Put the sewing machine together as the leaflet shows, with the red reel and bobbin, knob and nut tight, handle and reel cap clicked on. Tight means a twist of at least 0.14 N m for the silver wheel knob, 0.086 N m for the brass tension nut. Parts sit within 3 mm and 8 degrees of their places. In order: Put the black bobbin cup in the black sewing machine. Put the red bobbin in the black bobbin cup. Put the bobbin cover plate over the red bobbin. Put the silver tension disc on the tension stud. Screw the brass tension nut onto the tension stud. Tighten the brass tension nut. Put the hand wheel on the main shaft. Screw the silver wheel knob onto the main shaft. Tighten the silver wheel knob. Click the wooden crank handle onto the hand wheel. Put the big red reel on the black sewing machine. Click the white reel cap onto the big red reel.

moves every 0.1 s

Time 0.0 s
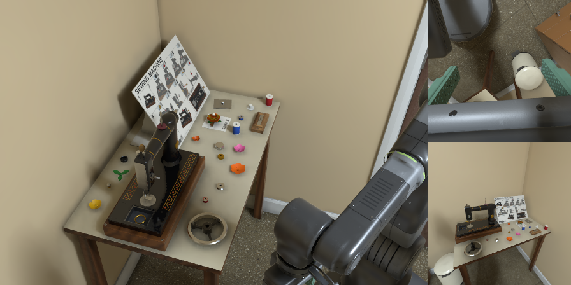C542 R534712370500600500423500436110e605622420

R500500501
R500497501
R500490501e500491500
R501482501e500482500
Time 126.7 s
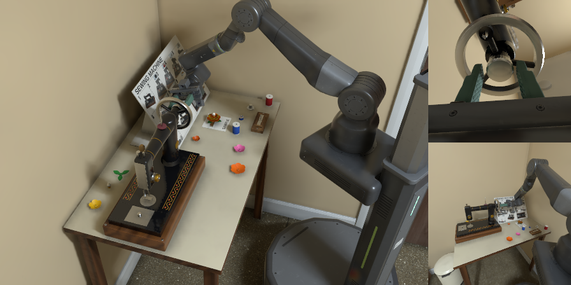C542 R465749571470500405591471472043e528671596

hold
R501499499500500500500
R501499499500500500487
hold
R502499500
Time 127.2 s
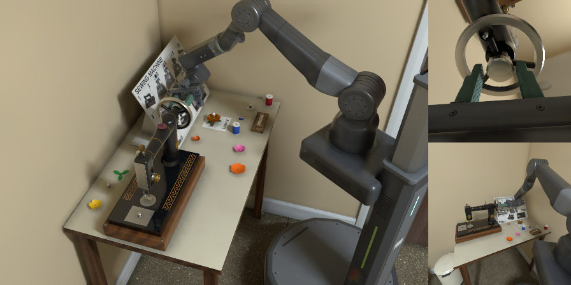C542 R465749571470500405591471472040e528671596

hold
hold
hold
R501499500500500498494
R501499500496500489500
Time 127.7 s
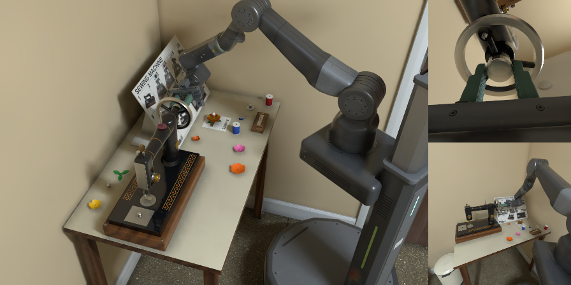C542 R465749571470500404590467472035e528671596

R501499500492500477500
R501499500488500462500
R501499501485500451500
R501499501483500446500
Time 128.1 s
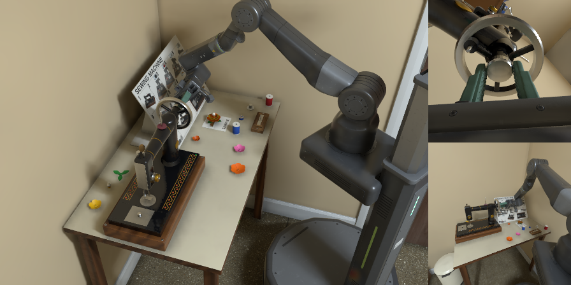C542 R465749571470500405561423481035e528671596

R501499501483500445500
R501499501483500445500
R502499501483500445500
R502499501483500445500
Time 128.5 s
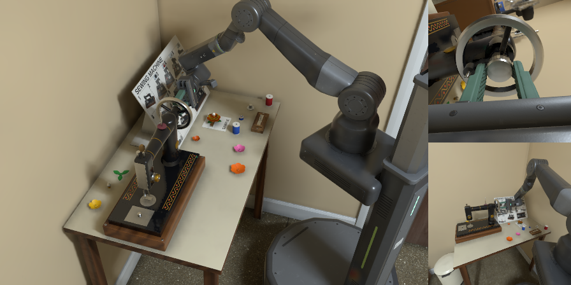C542 R465749571470500405482402506035e528671596

R502499501483500445500
R502499501483500445500
R502499501483500445500
R502499501483500445500
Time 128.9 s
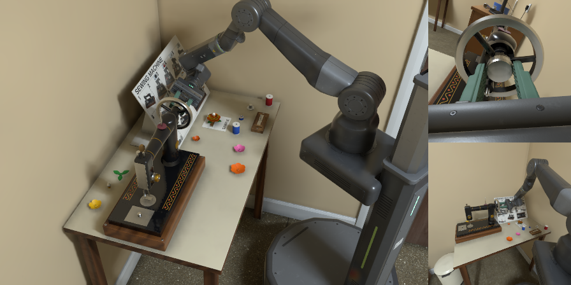C542 R465749571470500405412462528035e528671596

R502499501483500445500
R502499502483500446500
R502499502482500446500
R501499502482500445500
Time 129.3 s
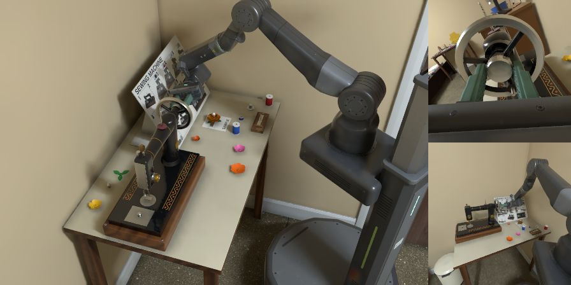C542 R465749571470500405416547527035e528671596

R501499502482499445500
R501499502483499445500
R501499502483500445500
R501499502483501445500
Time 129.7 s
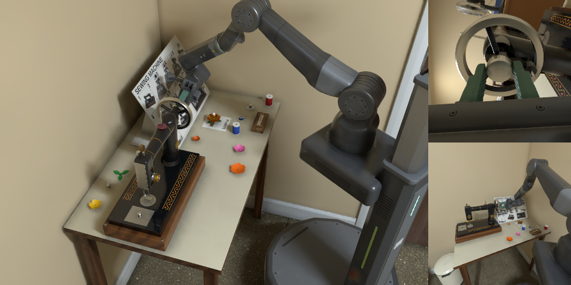C542 R466749571471500404471595509035e528671596

R501499502483501447500
R501499502487500457500
R501499502491500469500
R501499502495501484500
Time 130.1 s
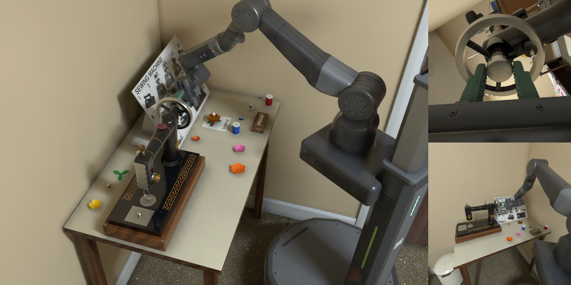C542 R466749571471500404538592488035e528671596

R502499502499501495500
hold
hold
R501499502500500501510
R501499502500500501508
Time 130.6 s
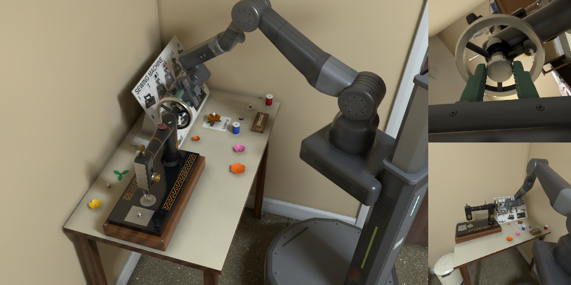C542 R466749571470500405540591487035e528671596

hold
hold
hold
R502499500500500500500
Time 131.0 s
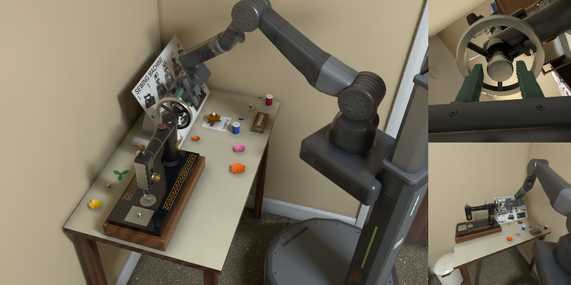C542 R465749571470500405540591487043e528671596

R502499499502500506500
R501499498506500518500
R501499498510500532500
R501499499514500545500
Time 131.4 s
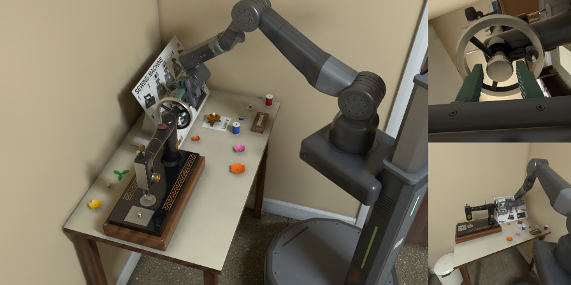C542 R465749571470500405514599496043e528671596

R501499499516500552500
R501499500517500554500
R501499500518500555500
R501499500518500555500
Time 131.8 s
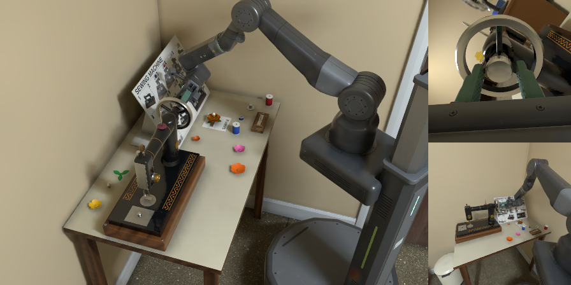C542 R465749571470500405438576519043e528671596

R502499499517500555500
R502499500517500555500
R501499500517500555500
R501499500517500555500
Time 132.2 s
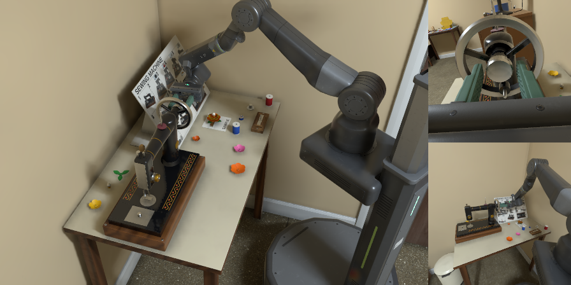C542 R465749571470500405405510530043e528671596

R501499499517500555500
R501499500518500555500
R502499500518500555500
R502499500517500555500
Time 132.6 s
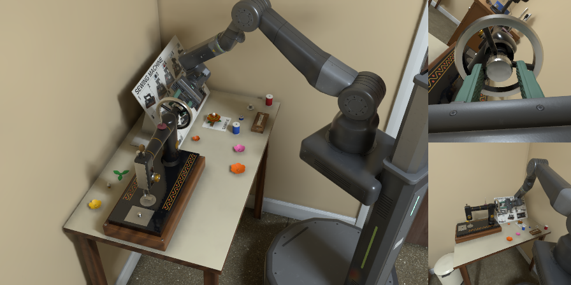C542 R465749571470500405440422519043e528671596

R501499500517500555500
R501499500518500555500
R501499499518500555500
R501499499517500555500
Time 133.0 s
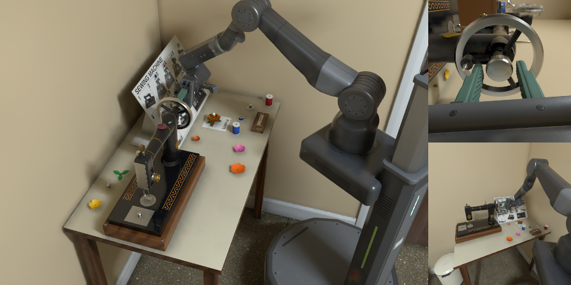C542 R465749571470500405520402494043e528671596

R501499500517500555500
R502499500518500555500
R502499500516500549500
R501499500512500538500
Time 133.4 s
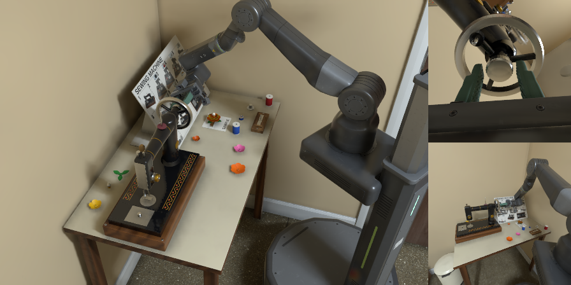C542 R465749571470500405583450474043e528671596

R501499500507500524500
R501499500503500510500
hold
hold
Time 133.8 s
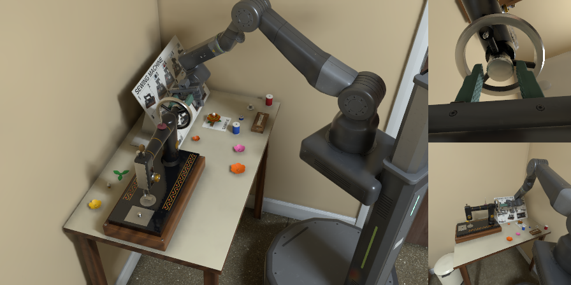C542 R465749571470500405591471472043e528671596

R502499499500500500487
hold
hold
hold
